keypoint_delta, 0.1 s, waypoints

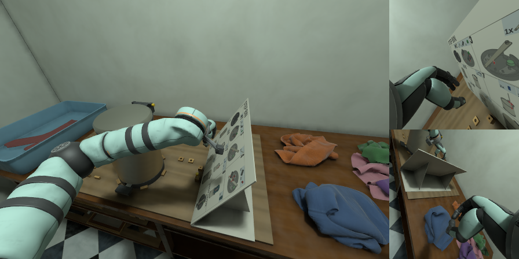R 394 220 99, 0 100 0, -26 0 97, 0, tips 15 32 91, 16 47 91, 6 36 63. L 33 328 416, 2 95 30, -42 28 -86, 26, tips 13 -20 104, 20 -59 106, 5 -58 105. Base. Camera 1334, -3 56 83, 100 5 0

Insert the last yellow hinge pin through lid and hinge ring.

R501499501499501499499501499t500500500i500499500m500500500 L465556506498501463498517456t500499500i500501500m500499500 B500500500
